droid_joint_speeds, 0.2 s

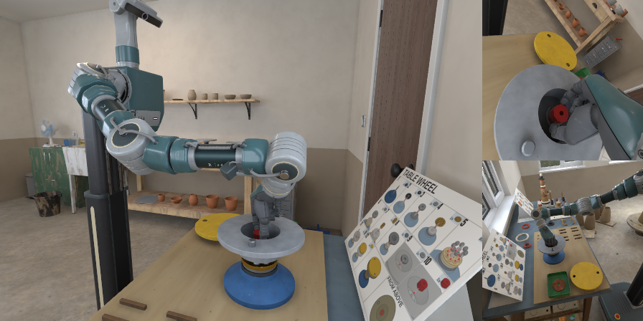R joints 56 26 -33 44 75 -107 -109, 589 -225 140, -2 0 -100, -46 89 0, 24, tips 16 20 125, 15 74 126, 7 43 74, -10 41 66, -21 39 59. Torso joints 798. Base. Camera 701 -738 400, -29 94 -17, 95 30 1

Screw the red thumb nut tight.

[0.63, -0.52, -0.72, -1.17, -0.47, -0.49, -2.10, 0.75, 0.000, 0.000, 0.000, 0.000, 0.000, 0.000, 0.000, 0.000, 0.000, 0.000, 0.000, 0.000, 0.000, 0.000, 0.000, 0.000, 0.000, 0.000, 0.00]
